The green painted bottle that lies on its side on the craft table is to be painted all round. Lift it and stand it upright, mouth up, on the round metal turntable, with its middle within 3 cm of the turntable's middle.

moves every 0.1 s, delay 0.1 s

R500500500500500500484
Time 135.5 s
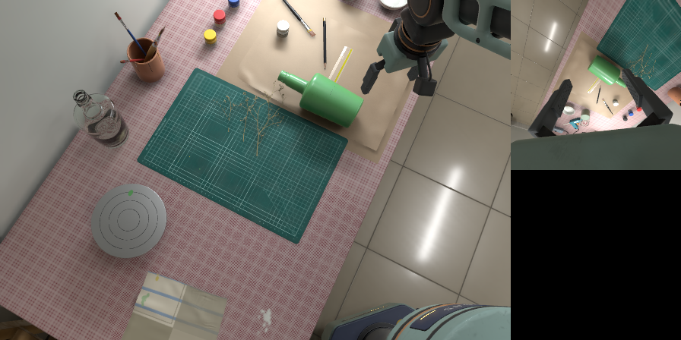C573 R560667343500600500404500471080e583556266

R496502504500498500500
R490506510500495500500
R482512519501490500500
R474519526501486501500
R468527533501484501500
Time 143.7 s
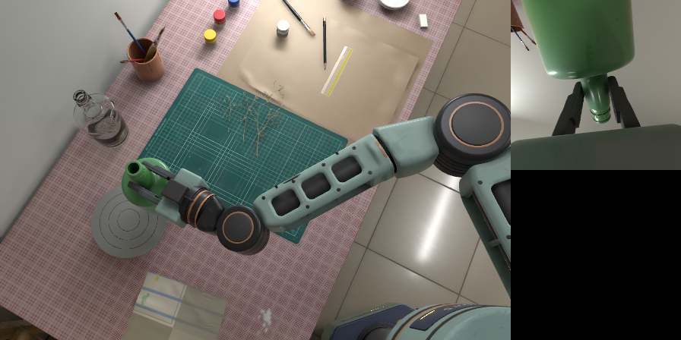C573 R437679303415520548451500413033e575647307

R452513474e450514479
R463516480e463516482
R477517487e476515487
R488515493
R495509497
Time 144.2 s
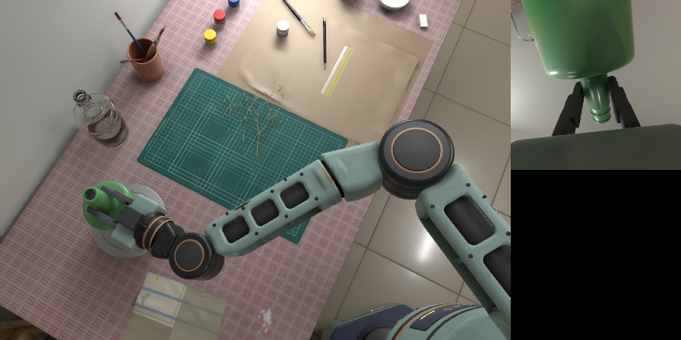C573 R423684295415520548451500413033e561651301

hold
R500501500
hold
hold
hold
hold
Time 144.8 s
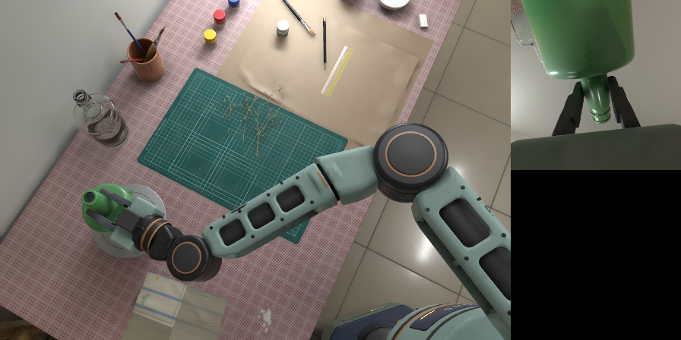C573 R422686295415520548451500413033e559653300

hold
R501498500
R501497500
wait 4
R501500499
R501502499
R501503499
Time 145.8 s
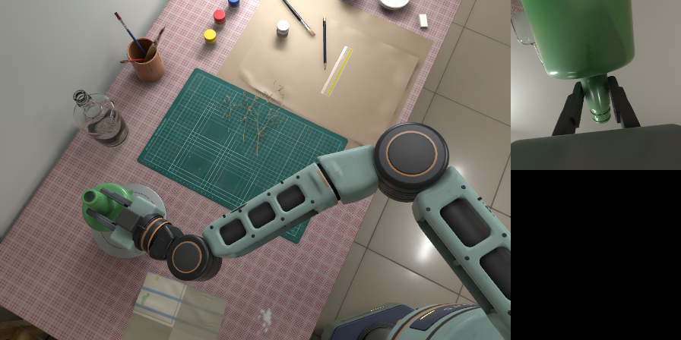C573 R422686295415520548451500413033e559652300

R500504500
R500504500
R500505500
R501506499
R501506499
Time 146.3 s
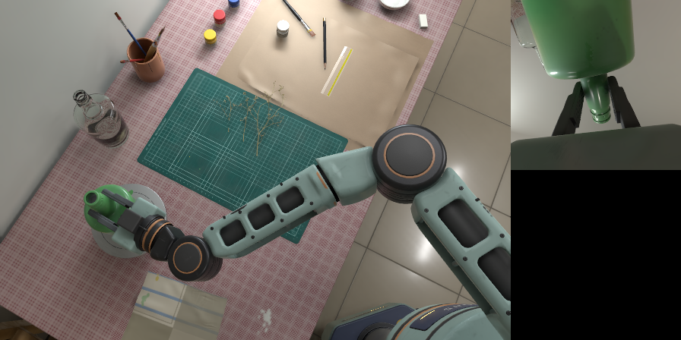C573 R422689295415520548451500413033e559654300

R501506499
R501506500
R500499500500500500500
hold
hold
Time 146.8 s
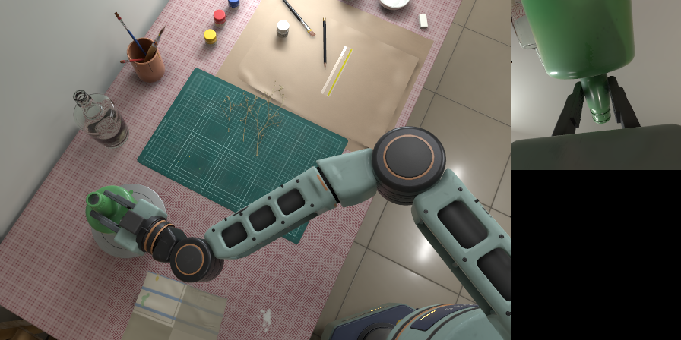C573 R423690295415520548451500413033e559654299

hold
hold
hold
R500499500500500500527
hold
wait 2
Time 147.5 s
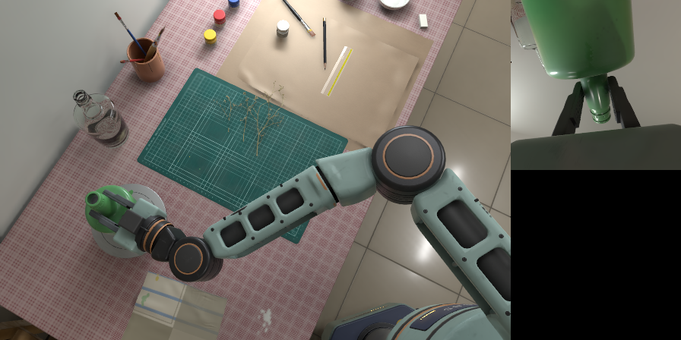C573 R422690295415520548451500413037e559654299

hold
hold
R501500499500500500520
R504499497
R510496494
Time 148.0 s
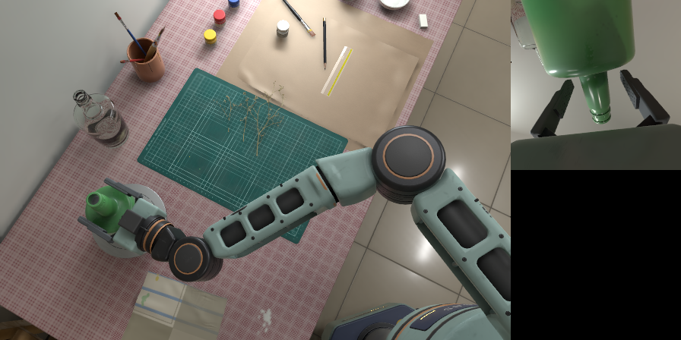C573 R423690295415520548451500413080e559654299

R519491490
R527487486e519495510
R536481480
R542474476
R544468475
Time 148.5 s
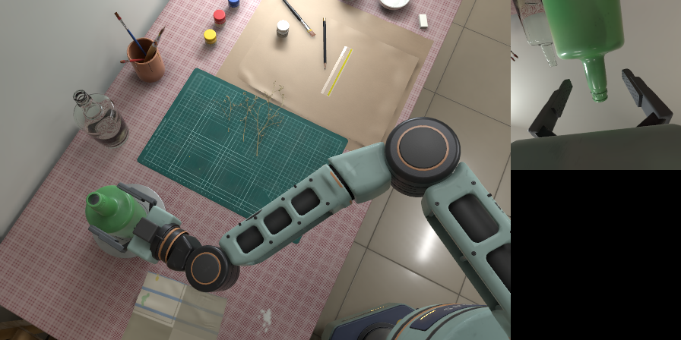C573 R433684289415520548451500413080e566651303

R542466477e523479511
R536468480e520482509
R529472484e515485506
R520479489e510488504
hold
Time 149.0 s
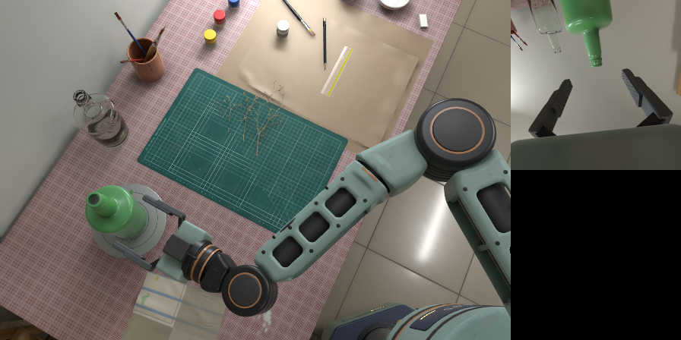C573 R447673281415520548451500413080e573644307

hold
hold
hold
hold
hold
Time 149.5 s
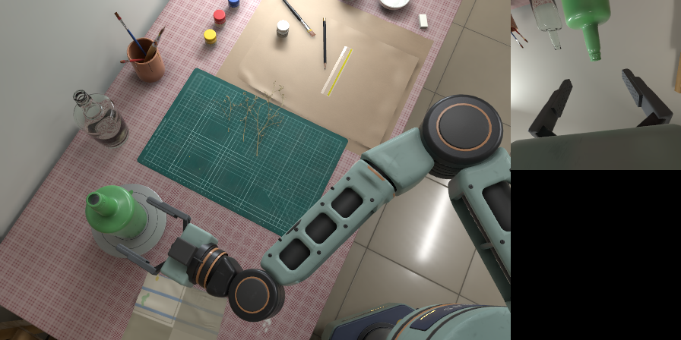C573 R448671280415520548451500413080e574643307

hold
hold
hold
hold
hold
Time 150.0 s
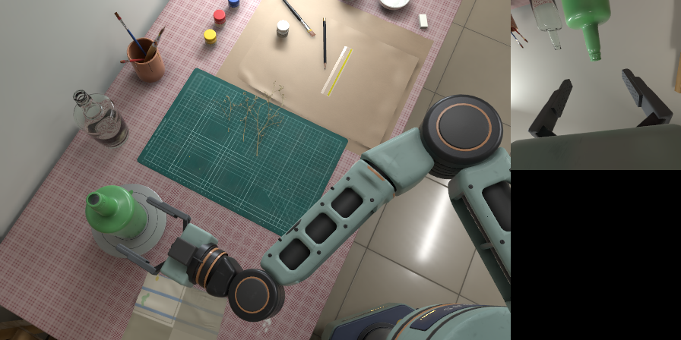C573 R448671280415520548451500413080e574643307

done
